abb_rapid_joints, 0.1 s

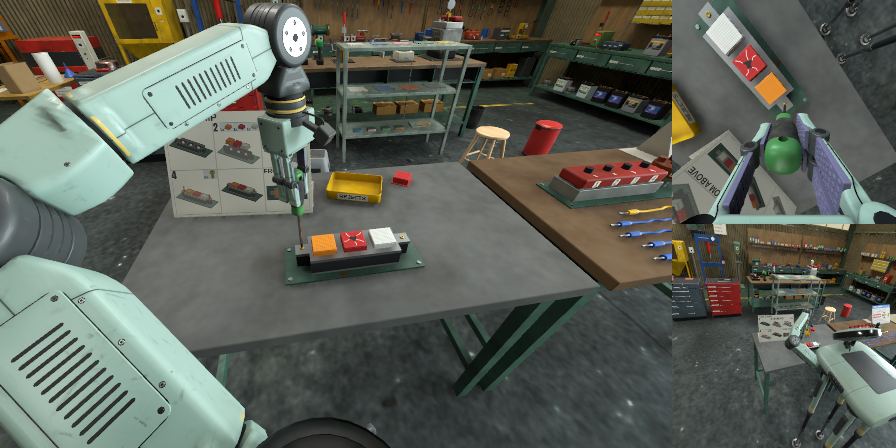R joints -58 118 70 96 60 104 81, 678 19 220, 2 0 -100, -80 60 -1, 31. Torso joints 616. Base. Head -7 40. Camera 239 -10 495, 76 -9 -64, -11 -99 0
MoveAbsJ [-58.4,118.0,69.6,95.9,59.5,104.3,80.5], vmax, fine, tool0;
g_MoveTo 30.9;
Set_torso [616.1];
Set_base [0.0,0.0,0.0];
Set_head [-6.6,40.1];

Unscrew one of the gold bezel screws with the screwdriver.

MoveAbsJ [-58.3,118.5,70.6,95.8,59.5,103.7,50.9], vmax, fine, tool0;
g_MoveTo 26.8;
